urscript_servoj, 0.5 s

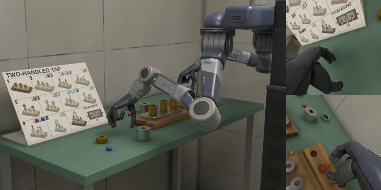R joints 63 62 -86 108 57 -66 12, 482 -176 96, 0 0 -100, 86 51 0, 28, tips 14 25 125, 24 68 125, 7 69 126, -10 40 66, -22 39 59. L joints 107 43 -95 118 23 -76 37, 389 401 46, 0 0 -100, -86 -51 0, 59, tips 15 -10 124, 24 -83 125, 7 -84 125, -10 -40 66, -22 -39 59. Torso joints 574. Base. Camera -680 1492 487, 65 -73 -20, -75 -66 0
servoj([1.0930, 1.0864, -1.4971, 1.8872, 0.9936, -1.1435, 0.2074]) # right
rq_move(181) # right
set_thumb([0.014, 0.025, 0.125]) # right
set_index([0.024, 0.068, 0.125]) # right
set_middle([0.007, 0.069, 0.126]) # right
set_ring([-0.010, 0.040, 0.066]) # right
set_little([-0.022, 0.039, 0.059]) # right
servoj([1.8622, 0.7469, -1.6632, 2.0527, 0.4016, -1.3347, 0.6383]) # left
rq_move(99) # left
set_thumb([0.015, -0.010, 0.124]) # left
set_index([0.024, -0.083, 0.125]) # left
set_middle([0.007, -0.084, 0.125]) # left
set_ring([-0.010, -0.040, 0.066]) # left
set_little([-0.022, -0.039, 0.059]) # left
set_torso([0.574])
set_base([0.000, 0.000, 0.0000])

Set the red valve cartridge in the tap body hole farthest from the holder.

servoj([1.1066, 1.0340, -1.5471, 1.8637, 0.9388, -1.1007, 0.1894]) # right
rq_move(185) # right
set_thumb([0.015, 0.028, 0.125]) # right
set_index([0.024, 0.065, 0.125]) # right
set_middle([0.007, 0.066, 0.126]) # right
set_little([-0.021, 0.039, 0.060]) # right
rq_move(100) # left
set_little([-0.021, -0.039, 0.059]) # left
set_base([0.000, 0.000, 0.0001])
